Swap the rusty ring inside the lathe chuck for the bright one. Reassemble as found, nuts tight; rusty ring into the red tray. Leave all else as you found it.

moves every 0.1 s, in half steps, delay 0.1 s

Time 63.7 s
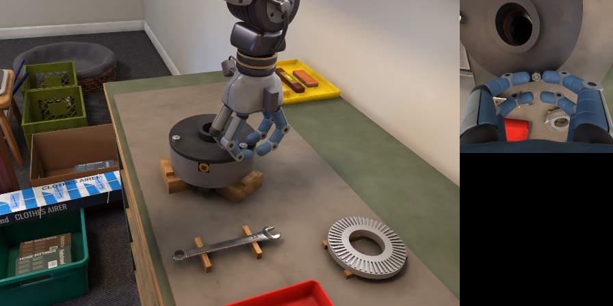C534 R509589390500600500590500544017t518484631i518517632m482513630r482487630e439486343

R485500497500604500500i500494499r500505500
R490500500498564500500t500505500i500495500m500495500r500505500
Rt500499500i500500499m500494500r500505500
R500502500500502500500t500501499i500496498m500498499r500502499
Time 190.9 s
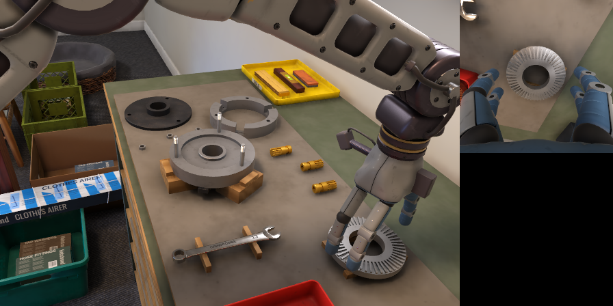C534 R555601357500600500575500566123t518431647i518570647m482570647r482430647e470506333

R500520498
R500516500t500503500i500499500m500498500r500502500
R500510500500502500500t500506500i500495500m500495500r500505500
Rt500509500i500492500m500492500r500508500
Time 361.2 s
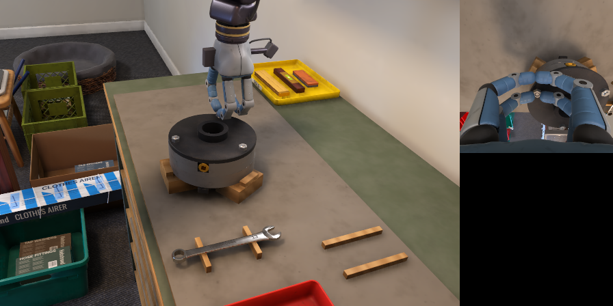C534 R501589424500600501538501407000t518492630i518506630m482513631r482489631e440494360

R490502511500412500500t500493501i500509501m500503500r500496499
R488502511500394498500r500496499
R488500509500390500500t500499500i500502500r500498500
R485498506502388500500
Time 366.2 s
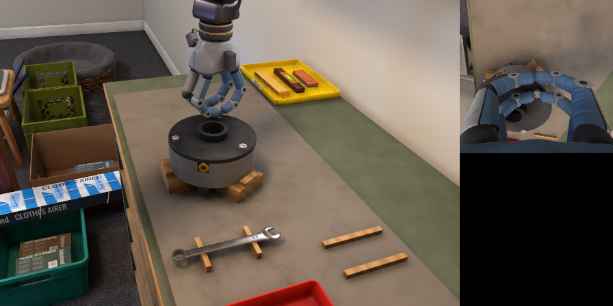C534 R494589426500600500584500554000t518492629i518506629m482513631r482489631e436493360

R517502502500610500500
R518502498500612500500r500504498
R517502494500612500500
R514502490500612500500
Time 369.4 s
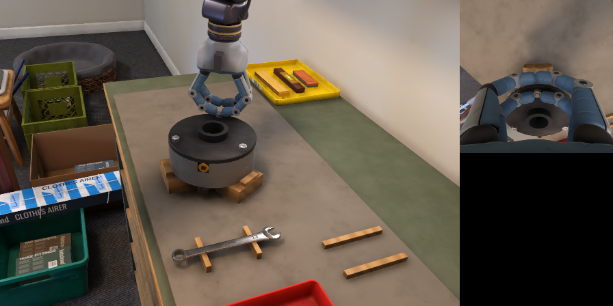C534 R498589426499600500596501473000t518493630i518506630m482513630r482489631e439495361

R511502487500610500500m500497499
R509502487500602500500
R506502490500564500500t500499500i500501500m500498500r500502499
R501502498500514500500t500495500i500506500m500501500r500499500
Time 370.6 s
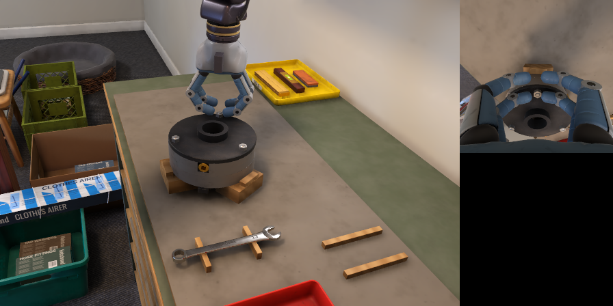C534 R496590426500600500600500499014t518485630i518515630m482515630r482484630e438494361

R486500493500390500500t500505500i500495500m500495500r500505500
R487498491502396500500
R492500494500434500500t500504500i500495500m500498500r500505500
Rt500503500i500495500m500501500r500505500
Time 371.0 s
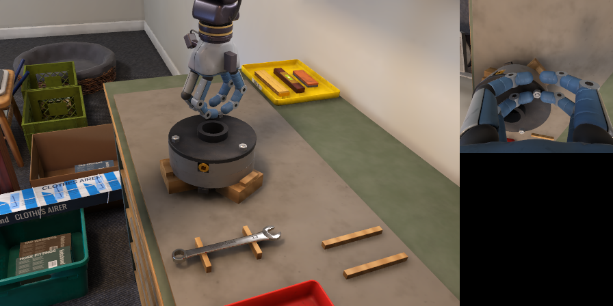C534 R493589425500600500569500572007t518489630i518512630m482513631r482488631e435492359

R500502500500496502500t500503500i500495500r500502500
Rt500503500i500495500m500501500r500500499
R500502502500500500500t500504500r500499500
Rt500499500i500499500m500499500r500501500
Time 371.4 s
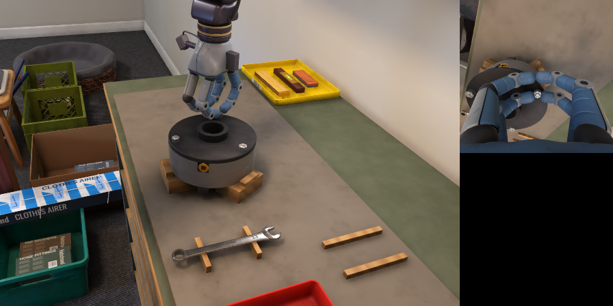C534 R493589425500600500561500579000t518492630i518507631m482514631r482489631e435492359

Rt500500499i500497498m500496499r500504499
Rm500496498
R500500500500508500500t500503498i500495497m500495497r500507497
R505500505500546500500t500501499i500498498m500497498r500504498
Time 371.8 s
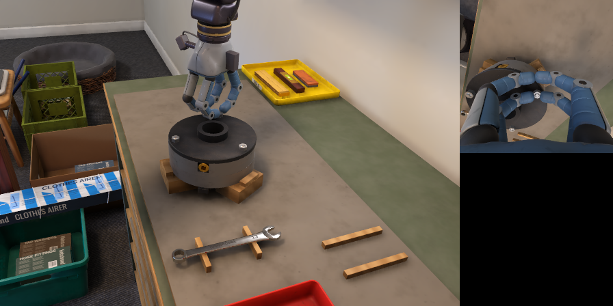C534 R493589425500600500562500579000t518492630i518505630m482513630r482489631e435492359

R511500510500588500500r500504498
R514502509500608500500i500499499
R518502506500612500500
R519500502498612500500
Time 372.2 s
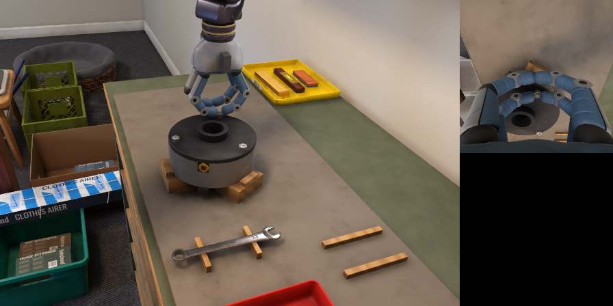C534 R495589426500600500597500525000t518492630i518505630m482513630r482489630e437493360

R518500498498612500500m500497499
R517502494500610500500
R514502490500610500500i500498499
R511500487500612500500
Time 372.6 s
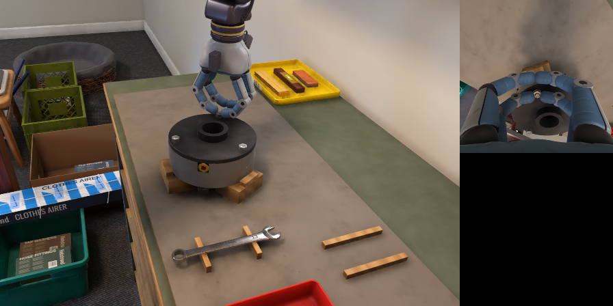C534 R499590426500600500583500445000t518492630i518505630m482513630r482489631e439495361

R509500486500604500500
R506500490500564498500t500499500i500501500m500498499r500502499
R501502498498514499500t500495501i500506501m500501500r500498500
R497502505500456500500t500493501i500509501m500502500r500496500
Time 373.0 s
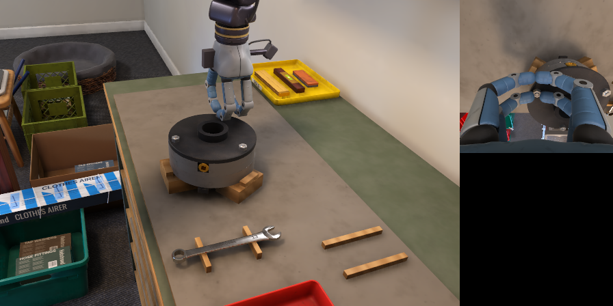C534 R501589424500600500538500407000t518491630i518506630m482513630r482489631e440494360

R492500510500412500500i500508501m500503501
R488500511500392500500m500502500r500496500
R486500512502390500500m500501500r500498500
R483500508502390501500
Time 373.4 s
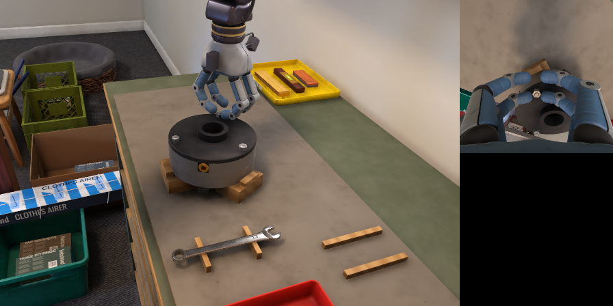C534 R499590426500600500586500449013t518485631i518514631m482515631r482485631e439495361

R482500504500388500500
R484500500500388500500r500501500
R485498495502390500500t500503500i500498500m500498500r500502500
R486500493502390500500t500506500i500494500m500495500r500505500
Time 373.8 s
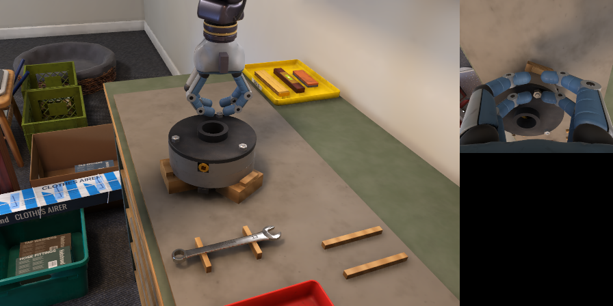C534 R495590426500600500595500530014t518485631i518515631m482515630r482484631e437494361

R487500491500398500500r500505500
R492500494500436500500t500504500i500494500m500501500r500505500
R497500497500476500500t500504500i500494500m500501500r500505500
Rr500500499
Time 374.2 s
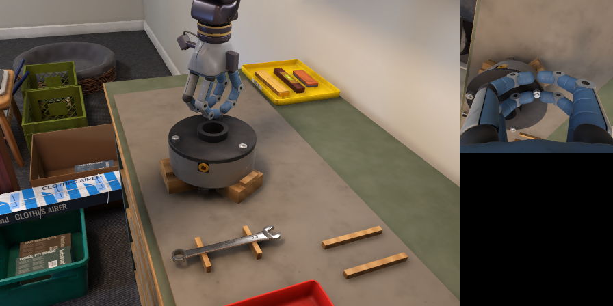C534 R493589425500600500562500578002t518491631i518509631m482513631r482489631e435492359

Rt501504500r500499500
R500502502500500500500t501500499i500498498m500498499r500503499
R500500502500506500500t500501498i500496497m500496498r500505498
R505500505500546502500
R511502510500590502500
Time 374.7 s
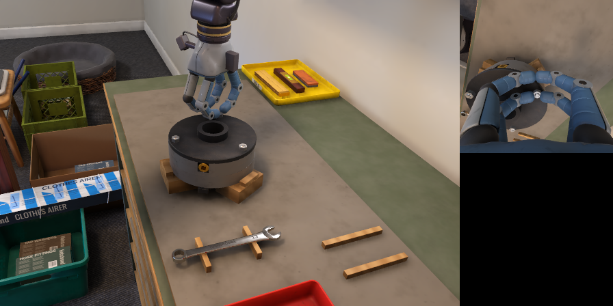C534 R493589425500600500563500578000t519492631i518506631m482513630r482489631e435492359

R514502509498610500500t500501499
R517502504498612500500
R516502500500610500500
R518502498500610500500
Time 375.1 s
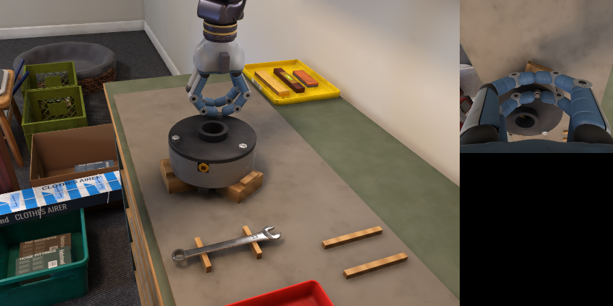C534 R496590426500600500599500514000t518492630i518505630m482513630r482489631e437494361

R517502494498610500500
R514502490498610500500
R511502487500612498500
R509502486500604498500r500504498
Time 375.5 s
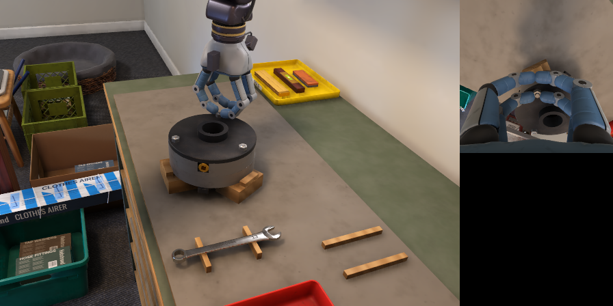C534 R499590426499600500577500436000t518492630i518505630m482513630r482489631e439495361

R506502490500564500500t500499500i500501499m500498499r500502499
R501502496500514500500t500495500i500506500m500501500r500498500
R497500503500456500500t500493501i500509500m500502500r500496500
R492500510500412500500t500494500i500509500r500496500
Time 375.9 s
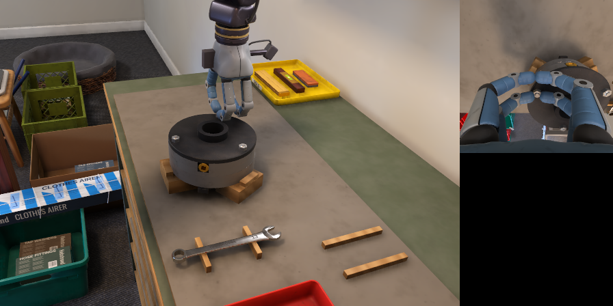C534 R500590424500600500539500408000t518491630i518507630m482513630r482489631e440494360

R489502513500394500500r500497500
R486500510500390500500
R485498506502388500500
R482498504502388500500
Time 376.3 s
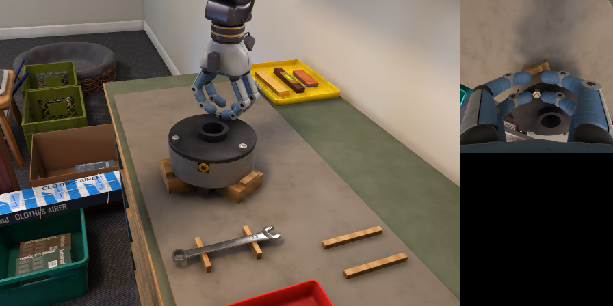C534 R498590426500600500591500458014t518485630i518515630m482515630r482485631e439495361

R484500500500390500500
R485500497500390500500t500502500i500499500m500499500r500502500
R486500493502390501500t500506500i500496500m500495500r500505500
R486500491500396502500r500505500
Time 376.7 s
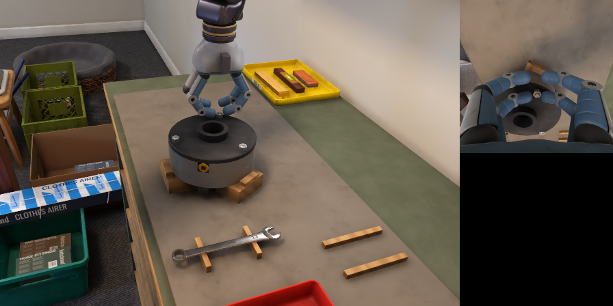C534 R495590426500600500592500539014t518485630i518515630m482515630r482485631e437493360

R492500494500434500500i500496500m500500501r500505500
Rt500503501i500496501m500501500r500505500
R500502498500496500500t500503501i500496501r500500499
Rt500503500i500495500r500500499
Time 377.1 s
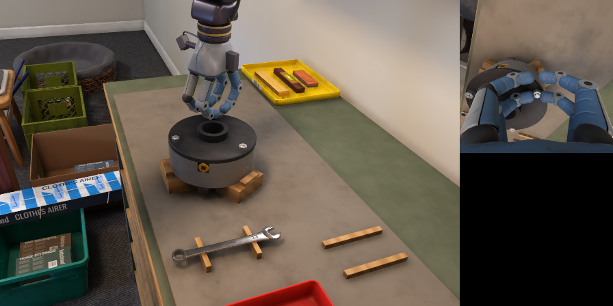C534 R493590425500600500562500579004t518491631i518511630m482513631r482489631e435492359

Rt500504500i500495500
Rt500500499i500498499m500497499r500503499
Rt500502497i500496496m500494497r500506497
Rt500500498i500498498m500496498r500504499
R502500501500508500500
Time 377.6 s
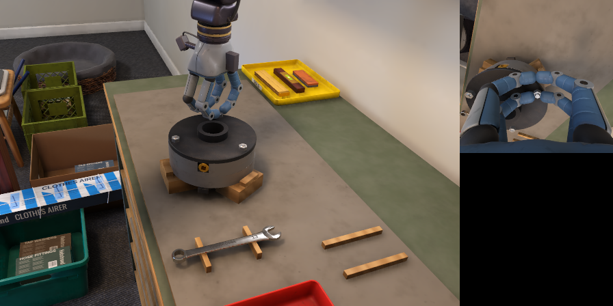C534 R493590425500600500561500579000t518494630i518506630m482513630r482489630e435492359

R506500507500546500500
R511500510500588500500i500499499
R514500509500608500500
R518500506500610500500
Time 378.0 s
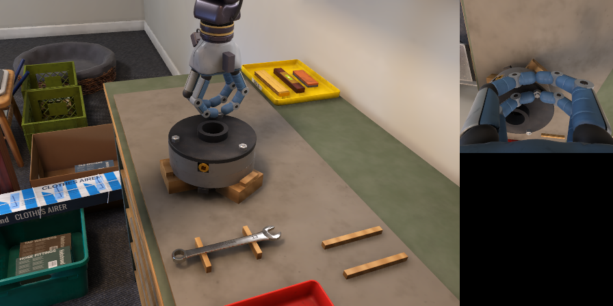C534 R494590426500600500590500545000t518493630i518507630m482513630r482489631e436493360

R517502502498610500500
R518502498498612500500
R517500494500612500500
R514500490500612500500
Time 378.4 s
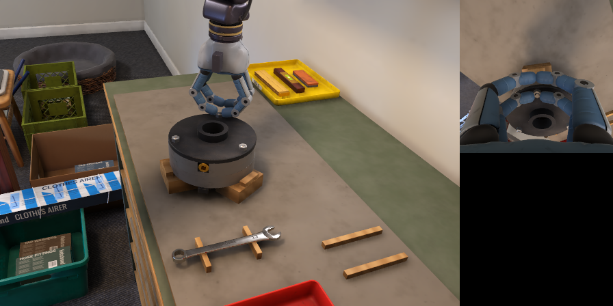C534 R498590426500600500593500463000t518493630i518507630m482513630r482489631e439495361

R511502487500610500500
R509502486498602500500
R506500490498564500500t500499500i500501500m500498499r500502498
R501500498500514498500t500495501i500505501m500501500r500499499
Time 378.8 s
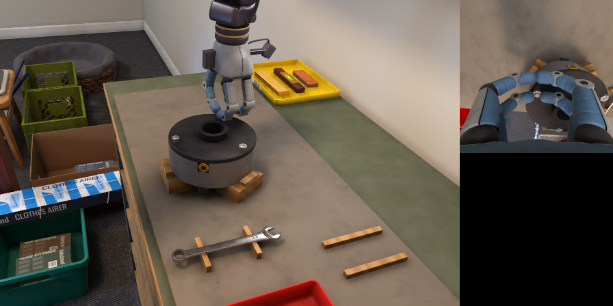C534 R500590424499600500541500409000t518493630i518507630m482513630r482489631e440495360

R497500505501456498500t500492501i500508501m500502500r500496499
R492500510500412500500m500503501r500496500
R488502511500394500500
R486500512502390500500m500501500
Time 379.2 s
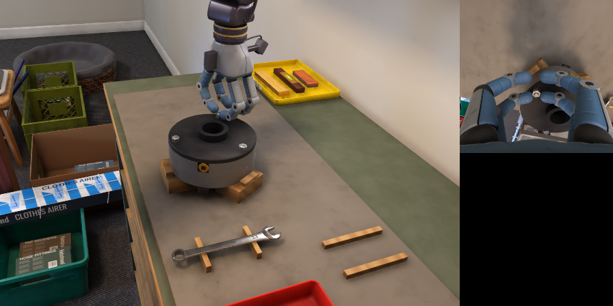C534 R500590425500600500573500432012t518485631i518514631m482514631r482485630e439495360

R483498508502390500500i500501500
R482500504500390500500
R483500498500388500500
R485500495500388500500t500502500i500498500m500498500r500502500
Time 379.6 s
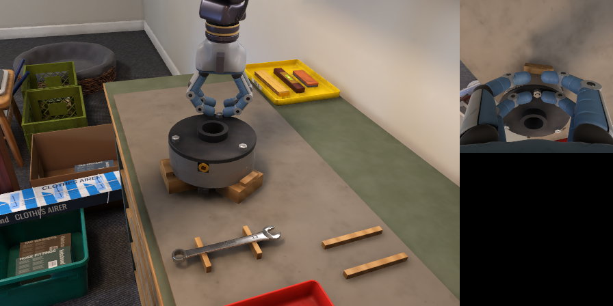C534 R496590426500600500600500509014t518485631i518515631m482515630r482485631e438494361

R486500493500390500500t500506500i500495500m500495500r500505500
R487500491500398502500
R492500494500436502500i500495500m500500501r500505500
R495502497500476500500t500503500i500495500m500501500r500505500
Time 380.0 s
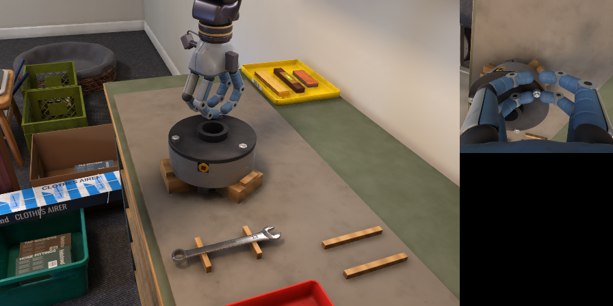C534 R493590425500600500565500576005t518490631i518511631m482513631r482488631e436492359

Rt500503500i500495500r500500499
Rt500504500i500495500r500499500
R500502502500500500500t500502499i500499499m500499499r500501499
R502500501500506500500t500501498i500497498m500495498r500505498
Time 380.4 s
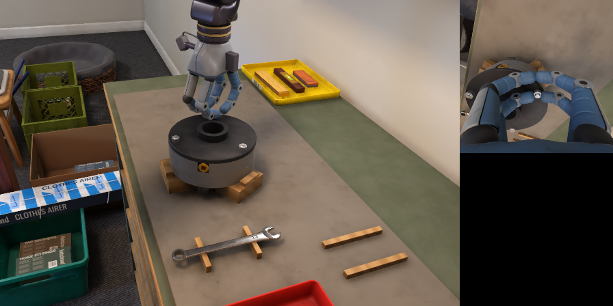C534 R493590425500600500561500579000t518493631i518507631m482514631r482489631e435492359

R507500504500546500500t500500498m500496498
R513500509500590500500
R514500509500610500500r500505498
R515500505500612500500
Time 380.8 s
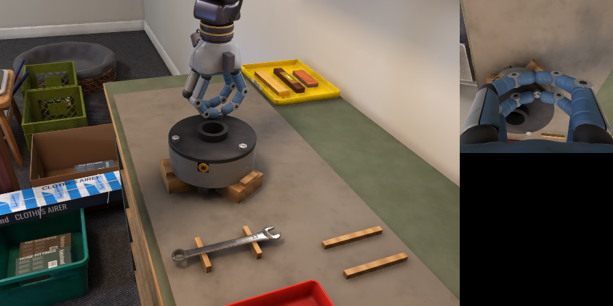C534 R494590426500600500590500544000t518492630i518506630m482513631r482489631e436493360

R516502500500610500500
R518502498500610500500
R517502494500612500500
R516502490498612500500
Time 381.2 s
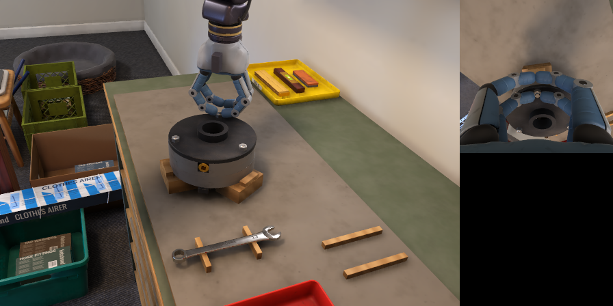C534 R498590426500600500593500463000t518492630i518506630m482513631r482489631e438494361

R513502487498610500500
R509502486500602500500i500499499
R506500490500564500500t500499500i500501500m500498499r500503499
R501500496500514500500t500495500i500506500m500501499r500499499
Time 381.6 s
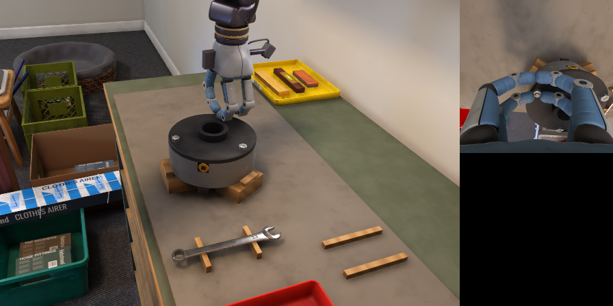C534 R500590424500600500541501409000t518492630i518506630m482513630r482489631e440495360

R497502503500456498500t500493501i500509500m500502500r500496499
R492502510500412500500
R489500513500392500500i500505501m500502501r500497500
R486500510502390500500
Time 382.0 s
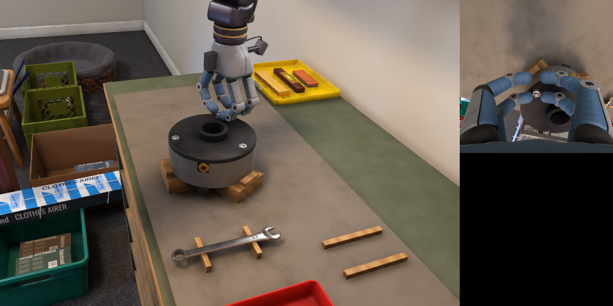C534 R500590425500600500573500432012t518486631i518514630m482514630r482486630e440495360

R483498506502390500500
R482500504500388500500
R484500500500388500500
R485500495502390500500t500503500i500498500m500498500r500502500
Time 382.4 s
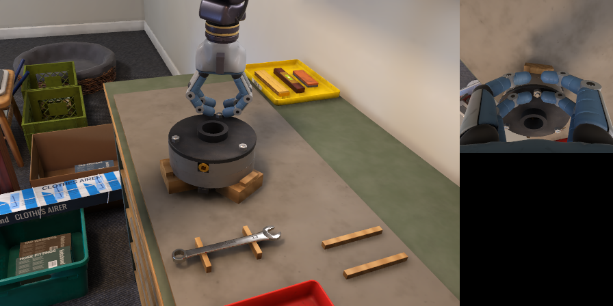C534 R496590426500600500600500509014t518485631i518515631m482515631r482485631e438494361

R486500493502390501500t500506500i500495500m500495500r500505500
R487500491500398500500i500495500
R492500494500436500500t500505500i500495500m500501500r500505500
R495500497500476500500t500504500i500495500m500501500r500505500
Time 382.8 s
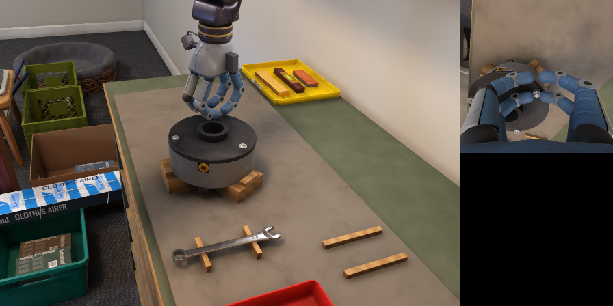C534 R493590425500600500565499576004t518490631i518511631m482513631r482489631e436492359

R500502500i500495500r500501500
Rt500504500i500495500
R500502502500500500500t500500498i500497498m500496498r500504498
Rr500504498
Ri500498497
hold
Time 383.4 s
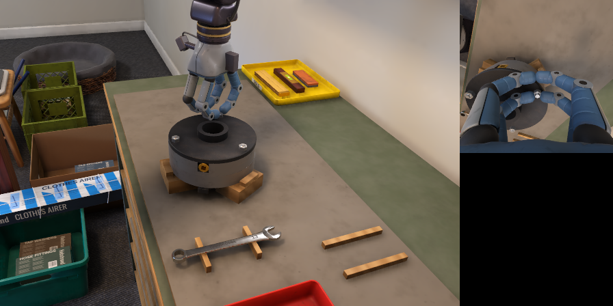C534 R493590425500600500562500579000t518492630i518506630m482513630r482489631e435492359

R502500501500506500500
R505500505500542500500
R511500510500580502500
R514500509499598502500
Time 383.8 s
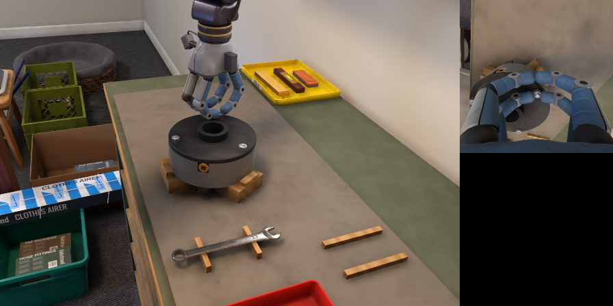C534 R493590425500600500577500564000t518492630i518506630m482513630r482489631e436492359

R516500506498600500500
R515500503500600498500
R516500500500602498500
R516500496500602500500
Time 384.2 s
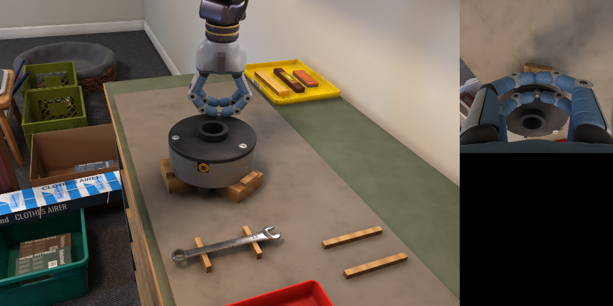C534 R497590427500600500600500493000t518492630i518506630m482513630r482489631e438494361

R513502495500594500500
R509502496500558500500
R504500499500520500500
hold
